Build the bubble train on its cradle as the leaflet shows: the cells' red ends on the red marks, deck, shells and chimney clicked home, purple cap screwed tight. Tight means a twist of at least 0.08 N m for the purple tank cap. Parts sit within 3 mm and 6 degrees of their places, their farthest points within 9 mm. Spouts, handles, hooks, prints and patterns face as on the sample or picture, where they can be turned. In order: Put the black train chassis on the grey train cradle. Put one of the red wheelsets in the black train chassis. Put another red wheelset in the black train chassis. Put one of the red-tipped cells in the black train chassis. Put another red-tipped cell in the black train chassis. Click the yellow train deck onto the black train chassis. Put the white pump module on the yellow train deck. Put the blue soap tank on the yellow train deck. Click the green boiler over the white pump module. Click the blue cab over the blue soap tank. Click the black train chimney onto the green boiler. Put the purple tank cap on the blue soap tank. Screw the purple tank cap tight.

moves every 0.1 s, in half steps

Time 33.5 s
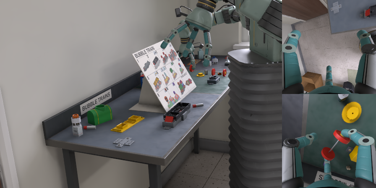C517 R564631799509599511438514423075t500459646i544517646m455518646e623557767 L532563542455589489512519598142t500582647i571459647m429459647e590535491

R506370483515490516500i500507500m503508500e561498503 Le498498501
R510358467527482525500i497506500m504505500
R516356452537474534500i495505500
R522362429545464536500i494503500m505501500
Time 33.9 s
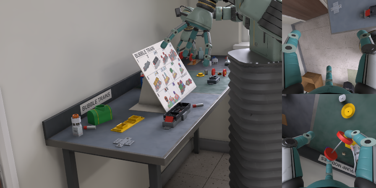C517 R565611795496597523443517419086t500452647i545527647m456527647e636556768 L532563542455589489512519598142t500582647i571459647m429459647e591535491

R525368407548456532500i494501499m505500499
R525378383539444516500i494500499m506499499
R523394366527434498500i493499499m506498499e530484497
R520412351517428482500i493498500m507498499
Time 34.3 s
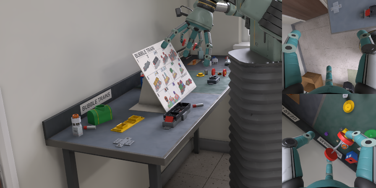C517 R567591780476589539464529411086t500452647i545528646m456527647e649556766 L533563542455589489512519598142t500582647i571459647m429459647e590535491

R518430342507424471500i492497500m507497499
R516446335500420465500i492496500
R513460330493418461500i491496500m508497500
R508472327488416458500
